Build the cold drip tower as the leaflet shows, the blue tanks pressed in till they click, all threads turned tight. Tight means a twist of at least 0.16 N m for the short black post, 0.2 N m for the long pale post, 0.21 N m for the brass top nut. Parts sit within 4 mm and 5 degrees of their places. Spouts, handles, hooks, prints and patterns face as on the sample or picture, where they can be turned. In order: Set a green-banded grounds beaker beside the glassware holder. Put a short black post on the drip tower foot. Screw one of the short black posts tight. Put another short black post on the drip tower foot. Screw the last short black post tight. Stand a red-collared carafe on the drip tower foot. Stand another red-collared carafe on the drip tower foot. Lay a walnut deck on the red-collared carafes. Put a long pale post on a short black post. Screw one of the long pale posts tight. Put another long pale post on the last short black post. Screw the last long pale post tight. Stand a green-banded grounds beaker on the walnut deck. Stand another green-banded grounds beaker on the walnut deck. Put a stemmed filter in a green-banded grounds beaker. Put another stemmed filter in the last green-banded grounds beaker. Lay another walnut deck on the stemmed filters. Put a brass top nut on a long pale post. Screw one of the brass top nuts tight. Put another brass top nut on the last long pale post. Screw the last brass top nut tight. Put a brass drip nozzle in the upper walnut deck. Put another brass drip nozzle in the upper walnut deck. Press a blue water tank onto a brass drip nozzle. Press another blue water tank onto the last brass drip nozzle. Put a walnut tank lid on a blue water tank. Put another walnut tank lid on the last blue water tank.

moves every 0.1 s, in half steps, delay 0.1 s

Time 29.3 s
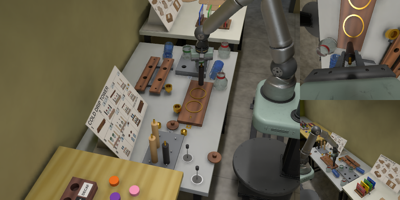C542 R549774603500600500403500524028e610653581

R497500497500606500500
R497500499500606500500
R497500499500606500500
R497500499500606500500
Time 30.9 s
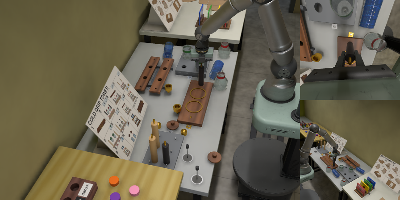C542 R549774603500600500594500467028e604653568

R499502498500604500500
R499502498500606500500
R500502500498606501500
R499502498498606501500
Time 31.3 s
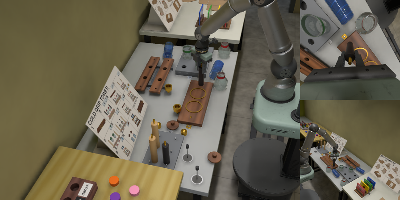C542 R549774603500600500542500409028e602653565

R499502498500606500500
R499502498500604500500
R499502498498598501500
R499502498500560500500
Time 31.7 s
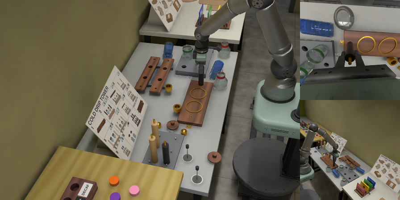C542 R549774603500600500464500407028e600654561

R499502498500520500500
hold
hold
R499500498500500500511
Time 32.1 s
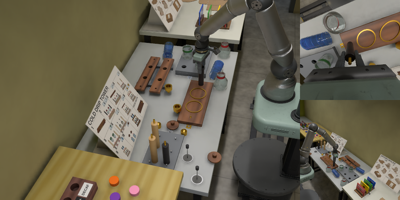C542 R549774603500600500447500415028e599654560

hold
hold
hold
R500502500500474500500
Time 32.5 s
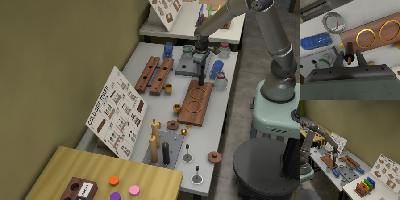C542 R549774603500600500447500415039e599654560

R500502500500432500500
R501500502500404500500
R500498500498396501500
R500500500498396501500
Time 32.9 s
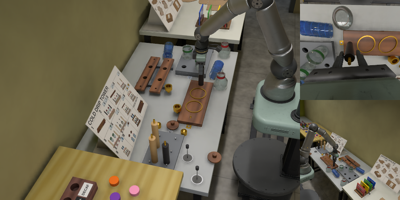C542 R549775603500600500499500400039e601654564

R500500500500396500500
R500500500500394500500
R500500500500394500500
R500500500500396500500
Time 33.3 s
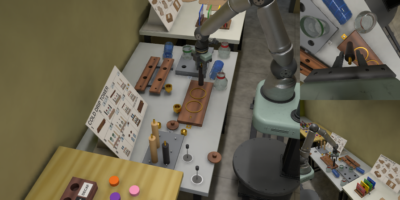C542 R549775603500600500571500430039e603653567

R500500500500396500500
R500500500500394500500
R500500500500394500500
R500500500500396500500
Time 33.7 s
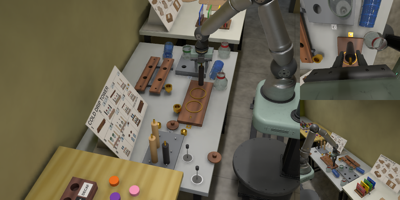C542 R549775603500600500600500503039e605653570

R500500500500396500500
R500500500500394500500
R500500500500394500500
R500500500500396500500
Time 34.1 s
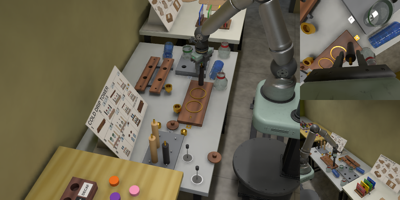C542 R549775603500600500567500575039e606653573

R500500500500396500500
R500500500500396500500
R500500500500394500500
R500500500500394500500
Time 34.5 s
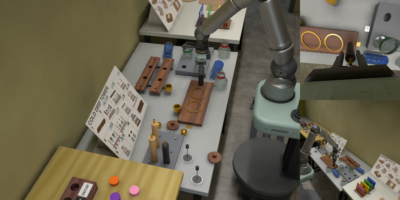C542 R549775603500600500493500600039e608653576

R500500500500396500500
R500500500500396500500
R500500500502394499500
R500500500500396500500
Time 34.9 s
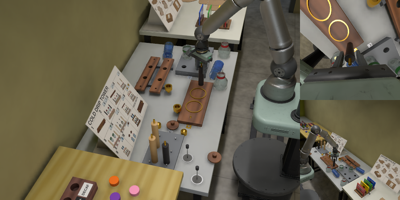C542 R549775603500600500423500564039e609653579

R500500500500396500500
R501500502500396500500
R500500500500394500500
R500500500500394500500
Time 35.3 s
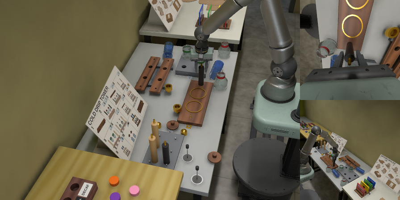C542 R549775603500600500401500489039e611653583

R500500500500396500500
R500500500500396500500
R500500500500394500500
R500500500500418500500
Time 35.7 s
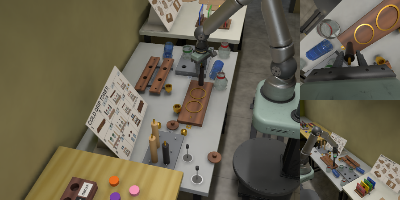C542 R549775603500600500440500420039e613654587

R500500500500462500500e507502517
hold
hold
R500500500500502500461
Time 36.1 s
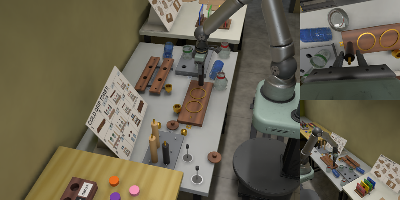C542 R549775603500600500463500407039e613654589

hold
hold
R499500498
R499500498498524501500
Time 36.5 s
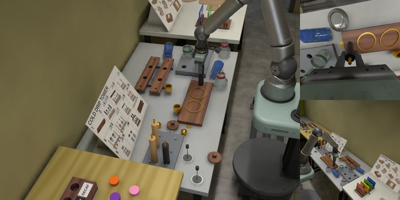C542 R549775603500600500463500407028e613654589

R499500498498566501500
R499500498500596500500
R499500498498604501500
R499500498500606500500
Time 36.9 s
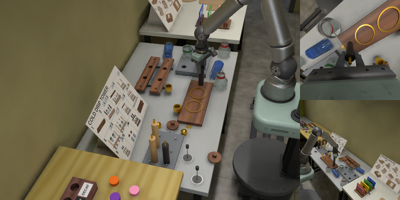C542 R549775603500600500415500447028e612654585

R498500496500606500500
R498500496501606502500
R498500496501606502500
R498500496500606500500
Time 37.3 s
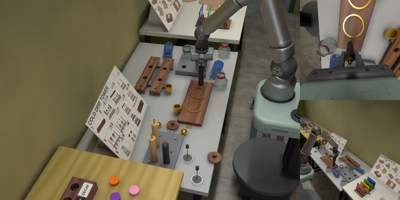C542 R549775603500600500403500525028e610653581

R497500497500604500500
R497500497501604502500
R497500497501606502500
R497500497500606500500
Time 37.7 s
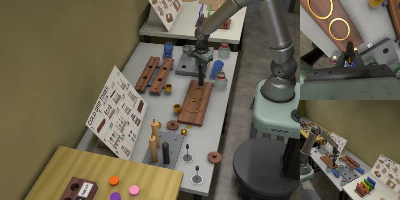C542 R549775603500600500451500587028e609653578

R497500497500606500500
R497502497500606500500
R497502499500606500500
R496502500500606500500
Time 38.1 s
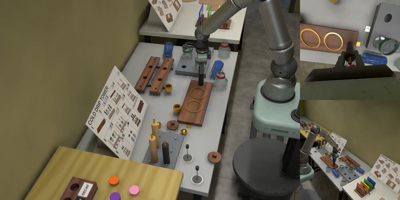C542 R549775603500600500529500596028e607653575

R496502500500606500500
R496502500500606500500
R497502499500606500500
R497502499500606500500
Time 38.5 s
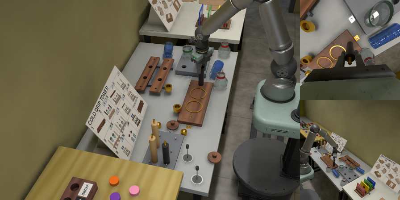C542 R549775603500600500589500545028e606653572

R498502501500606500500
R498502501500606500500
R498502501500606500500
R498502501500606500500
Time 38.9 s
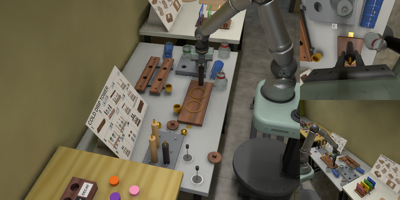C542 R549775603500600500595500467029e604653569

R498502501500606500500
R498502501500612500500
R500502500500612500500
R500502500500608500500
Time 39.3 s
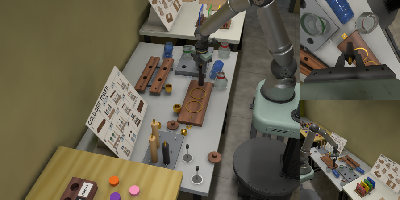C542 R549775603500600500544500410029e602653565

R502502499500612500500
R502502499500610500500
R502502499500610500500
R501502497500588500500
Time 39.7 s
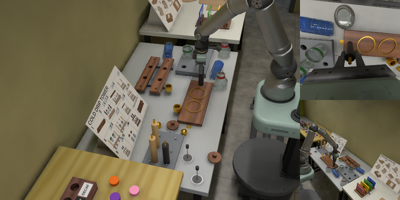C542 R549775603500600500465500406029e599654561

R501502497500542500500
hold
R503502497499508498500
hold
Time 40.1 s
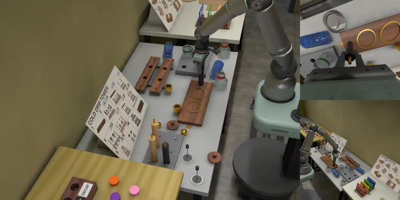C542 R548775604500600500450500414028e599654560

hold
R503502497500504500516
hold
hold
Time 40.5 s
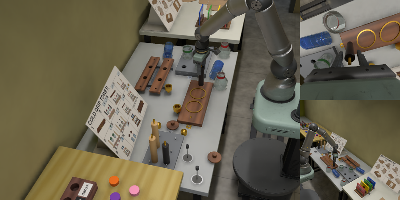C542 R549775603500600500448500414044e599654560

hold
hold
hold
R500500500500454500500
R500500500500408500500
